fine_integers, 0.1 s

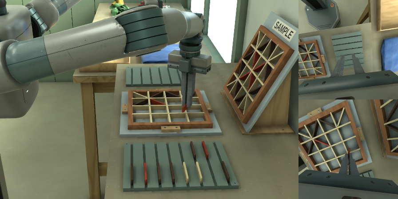R 630 -22 59, 0 0 -100, 86 -50 0, 5. L 530 372 156, 0 0 -100, 0 100 0, 30. Camera 455 -1127 602, 4 90 -43, 100 -4 0
63044,-2231,5865,27222,15624,-70,479,52996,37161,15560,3,31403,-20,3010

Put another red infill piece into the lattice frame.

61297,3532,5565,28356,13437,-101,0,52989,37178,15566,2,31400,-22,3010
